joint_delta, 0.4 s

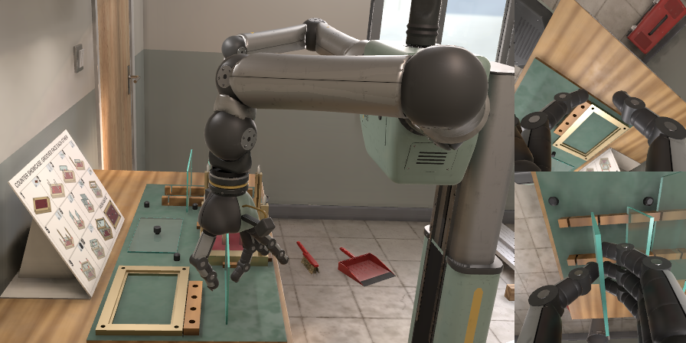R joints 128 73 -132 111 -81 8 125, 439 -439 175, 0 0 -100, 100 1 0, 0, tips 0 -9 144, 23 7 146, 0 7 146, -23 8 146. L joints 128 65 -127 114 -82 13 -11, 457 384 219, 0 -1 -100, 82 57 0, 26, tips 0 23 145, 23 -102 129, 0 -21 146, -23 -99 132. Torso joints 790. Base. Camera 476 1161 656, -7 -95 -32, -100 6 5

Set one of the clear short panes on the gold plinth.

R696448414536471605447500t500520488i500490495m500489494r500490496 L500499500498500501499500t500500500i500500500m500499500r500496496 B500500500
